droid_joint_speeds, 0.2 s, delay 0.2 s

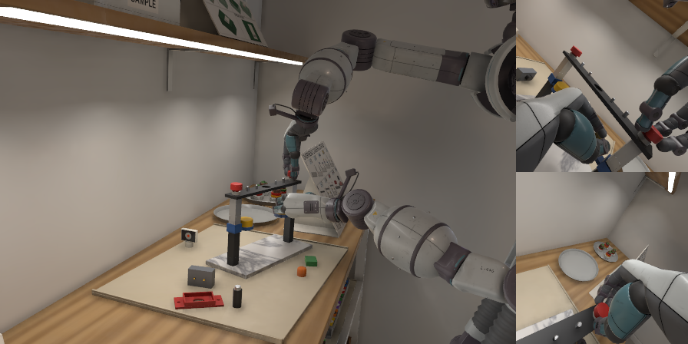R joints 113 6 -111 96 85 -103 157, 619 78 1058, -1 0 -100, 34 -94 0, 23, tips 19 36 153, 34 77 154, 8 81 154. L joints 8 32 -22 121 -12 -32 121, 626 124 968, 60 -76 -27, -79 -62 -1, 0, tips 22 -46 153, 24 -71 155, 8 -54 93. Torso joints 545. Base. Camera 303 1468 1327, 28 -94 -19, -95 -30 5

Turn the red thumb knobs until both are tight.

[0.00, 0.00, 0.00, -0.01, 0.00, 0.00, -0.01, 0.74, 0.001, -0.023, 0.001, 0.002, 0.033, -0.002, 0.000, 0.020, 0.001, 0.00, 0.00, 0.00, -0.01, 0.00, 0.00, 0.00, 1.00, 0.003, -0.005, 0.005, 0.000, 0.000, 0.000, 0.000, 0.000, 0.000, 0.000, 0.000, 0.000, 0.00]
